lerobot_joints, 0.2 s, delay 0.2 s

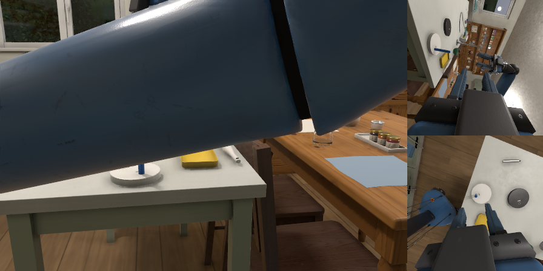R joints -2 34 75 14 -101 -58, 651 -142 229, 11 23 -97, 90 -44 0, 44. L joints 9 19 54 94 -78 -17, 603 75 202, 36 -93 0, 0 0 100, 36. Torso joints 845. Camera 287 417 266, 39 -88 -26, -91 -41 0
{"right_j1.pos": -2.3, "right_j2.pos": 33.8, "right_j3.pos": 74.8, "right_j4.pos": 13.5, "right_j5.pos": -101.0, "right_j6.pos": -58.0, "right_grip.pos": 47, "left_j1.pos": 8.6, "left_j2.pos": 19.0, "left_j3.pos": 54.4, "left_j4.pos": 93.8, "left_j5.pos": -77.8, "left_j6.pos": -17.1, "left_grip.pos": 38, "t1.pos": 845.0}

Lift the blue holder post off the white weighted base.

{"right_j1.pos": -2.3, "right_j2.pos": 33.9, "right_j3.pos": 74.8, "right_j4.pos": 13.5, "right_j5.pos": -101.0, "right_j6.pos": -57.9, "right_grip.pos": 47, "left_j1.pos": 8.6, "left_j2.pos": 19.1, "left_j3.pos": 54.2, "left_j4.pos": 93.8, "left_j5.pos": -77.8, "left_j6.pos": -17.3, "left_grip.pos": 38, "t1.pos": 808.4}
